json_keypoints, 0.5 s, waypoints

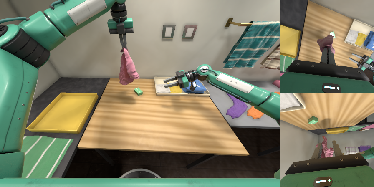R 616 -164 971, 9 90 -43, -100 6 -8, 36. L 686 87 1168, 13 -3 -99, 10 -99 4, 2. Base. Head 0 43. Camera 139 -1 1334, 73 0 -69, 0 -100 0
{"right": {"points": [605.7, -272.0, 1022.6, 644.2, -165.9, 973.1, 588.0, -162.6, 968.5]}, "left": {"points": [669.7, 90.0, 1286.8, 686.8, 75.6, 1168.4, 684.5, 97.9, 1167.5]}, "base": [0.0, 0.0, 0.000], "head": [0.001, 0.752]}

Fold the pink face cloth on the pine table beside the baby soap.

{"right": {"points": [603.3, -269.2, 996.7, 631.8, -149.9, 980.8, 572.3, -150.6, 980.7]}, "left": {"points": [635.7, 99.7, 1289.9, 639.6, 88.5, 1170.0, 635.7, 109.0, 1169.8]}, "head": [-0.007, 0.748]}
